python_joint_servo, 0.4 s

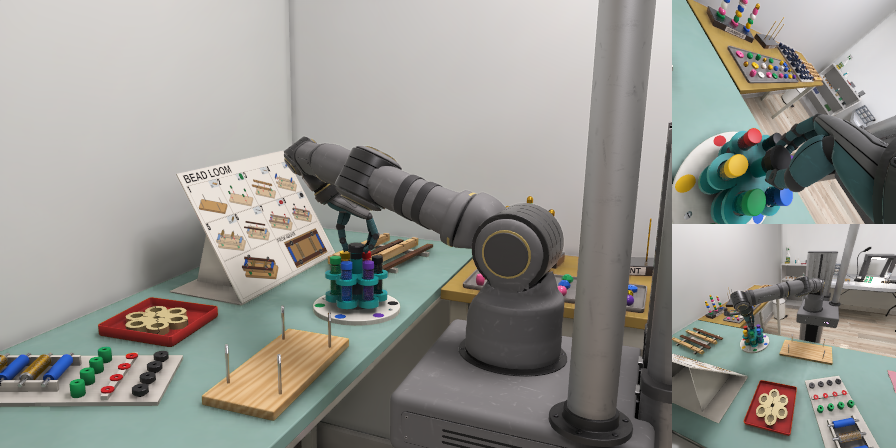R joints 6 72 -66 46 27 101 112, 444 -310 138, 0 0 -100, -95 -31 0, 29, tips 10 18 104, 18 59 105, 3 60 105. Torso joints 538. Base. Camera -102 894 501, 43 -87 -23, -90 -44 -1
arm.servo_j([0.100, 1.253, -1.157, 0.809, 0.467, 1.771, 1.962])
arm.gripper.move(0.029)
arm.move_thumb(0.010, 0.018, 0.104)
arm.move_index(0.018, 0.059, 0.105)
arm.move_middle(0.003, 0.060, 0.105)
torso.move(0.538)
base.move(0.000, 0.000, 0.000)

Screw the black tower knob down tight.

arm.servo_j([0.117, 1.253, -1.157, 0.773, 0.466, 1.804, 1.969])
arm.gripper.move(0.015)
arm.move_thumb(0.011, 0.020, 0.104)
arm.move_index(0.018, 0.058, 0.105)
arm.move_middle(0.003, 0.059, 0.105)
